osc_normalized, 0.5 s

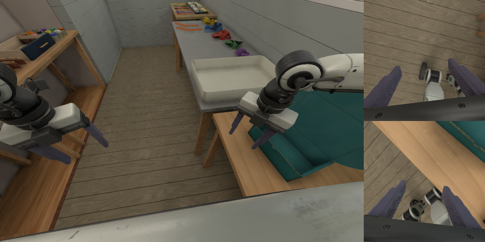R 336 -264 951, 0 0 -100, -78 -62 0, 78. L 350 270 971, 0 0 -100, 38 -93 0, 100. Base. Head -8 52. Camera 144 -10 1338, 61 -9 -79, -14 -99 0

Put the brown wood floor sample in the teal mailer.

[-0.003, 0.000, 0.001, 0.000, 0.000, 0.000, -0.21, 0.000, 0.000, 0.000, 0.000, 0.000, 0.000, -0.56, -0.525, 0.000, 0.000, 0.000, 0.000]
